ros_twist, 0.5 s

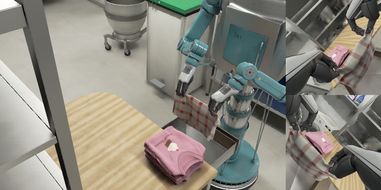R 436 -92 986, 11 0 -99, 98 16 10, 2, tips 13 41 123, 22 56 124, 4 60 125. L 437 90 986, 11 0 -99, -97 23 -11, 0, tips 19 -41 123, 24 -56 125, 5 -56 125. Base. Camera 1332 577 1848, -54 -57 -62, -73 68 0

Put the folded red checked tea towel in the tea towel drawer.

right_twist: {linear: {x: 0.034, y: 0.007, z: -0.036}, angular: {x: 0.00, y: -0.04, z: -0.02}}
right_gripper: {position: 0.000}
right_thumb: {thumb_x: 0.000, thumb_y: 0.000, thumb_z: 0.000}
right_index: {index_x: 0.000, index_y: 0.000, index_z: 0.000}
right_middle: {middle_x: 0.000, middle_y: 0.000, middle_z: 0.000}
left_twist: {linear: {x: 0.036, y: 0.006, z: -0.036}, angular: {x: 0.00, y: -0.02, z: -0.02}}
left_gripper: {position: 0.000}
left_thumb: {thumb_x: 0.000, thumb_y: 0.000, thumb_z: 0.000}
left_index: {index_x: 0.000, index_y: 0.000, index_z: 0.000}
left_middle: {middle_x: 0.000, middle_y: 0.000, middle_z: 0.000}
cmd_vel: {linear: {x: 0.000, y: 0.000}, angular: {z: 0.000}}
